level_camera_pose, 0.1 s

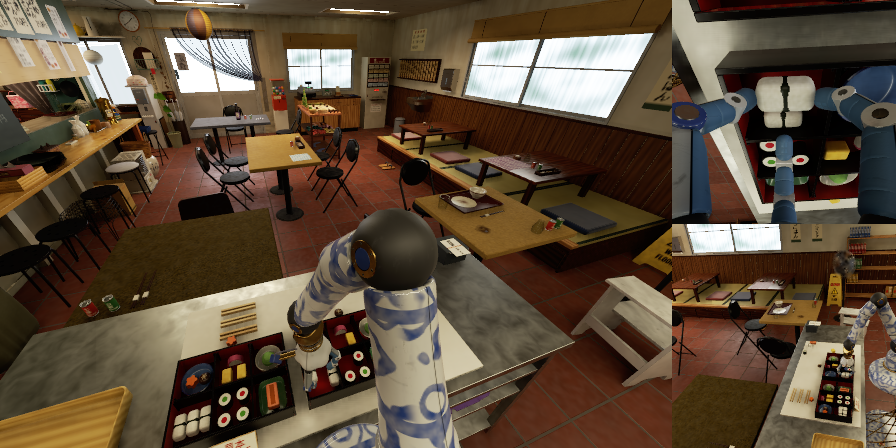R -50 709 361, 6 100 6, 25 -7 96, 54, tips 0 -35 147, 32 19 147, -28 17 146. Base. Camera 1598, 0 55 84, 100 0 0
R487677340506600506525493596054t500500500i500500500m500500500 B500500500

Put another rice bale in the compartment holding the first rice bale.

R488682340505600505524494597039t500503499i497495499
